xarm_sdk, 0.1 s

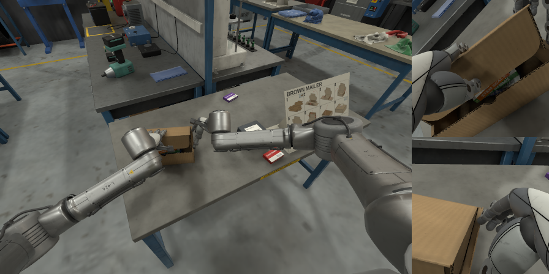R 720 -39 92, 2 44 -90, 99 -16 -5, 89, tips 10 -2 134, 25 103 136, 6 103 135, -12 107 131. L 621 112 106, 1 0 -100, -100 4 -1, 61, tips 26 -89 116, 37 -160 97, 6 -171 103, -25 -161 98. Base. Head -8 46. Camera 134 -12 702, 69 -9 -72, -14 -99 0
right.set_servo_cartesian([719.8, -38.9, 92.5, -176.8, -25.9, 79.6])
right.set_gripper_position(726)
right.move_thumb(10.0, -1.8, 134.3)
right.move_index(25.0, 103.4, 136.2)
right.move_middle(6.5, 102.6, 135.3)
right.move_ring(-11.5, 106.7, 131.4)
left.set_servo_cartesian([620.8, 111.9, 105.7, -179.4, 0.0, -92.2])
left.set_gripper_position(498)
left.move_thumb(26.5, -88.6, 115.7)
left.move_index(37.2, -159.8, 97.1)
left.move_middle(6.3, -171.2, 103.2)
left.move_ring(-24.8, -161.3, 98.4)
base.move(0.0, 0.0, 0.0)
head.move(-7.9, 46.0)

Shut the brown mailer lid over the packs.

right.set_servo_cartesian([720.1, -38.3, 87.6, -177.2, -25.7, 79.7])
right.set_gripper_position(610)
right.move_thumb(10.0, 2.6, 134.3)
right.move_index(24.9, 101.8, 136.1)
right.move_middle(6.5, 104.1, 135.3)
right.move_ring(-11.5, 106.5, 131.4)
left.set_servo_cartesian([607.5, 112.5, 94.8, -179.9, -0.1, -92.2])
left.set_gripper_position(465)
left.move_thumb(27.1, -89.7, 114.8)
left.move_index(37.0, -157.6, 100.7)
left.move_middle(5.6, -170.0, 105.7)
left.move_ring(-25.3, -159.2, 102.1)
